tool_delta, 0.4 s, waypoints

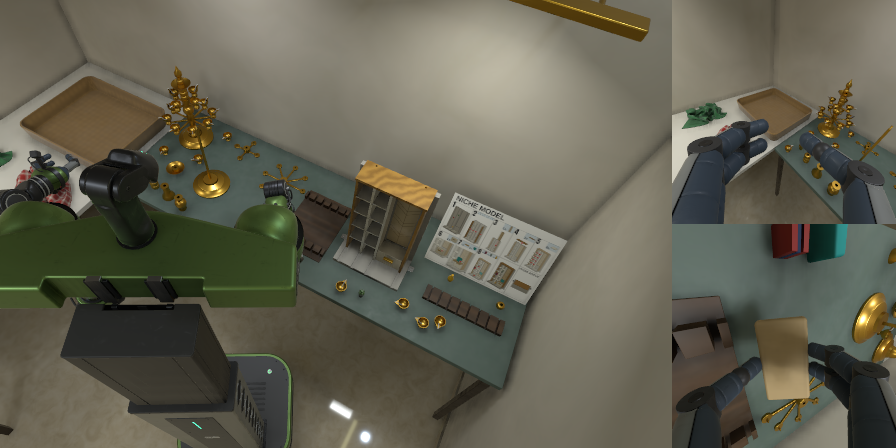R -161 1395 980, -37 85 38, -79 -50 35, 47, tips 0 -32 145, 12 32 147, -12 32 147. L -759 979 855, -27 35 90, 96 0 29, 34, tips 0 26 145, 12 -25 147, -12 -25 146. Base. Camera 2276, 5 83 56, 100 -6 0

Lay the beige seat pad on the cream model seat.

R495462470490480559486t500513497i500489498m500490498 L500500500500500500499t500500500i500500500m500500500 B500500500
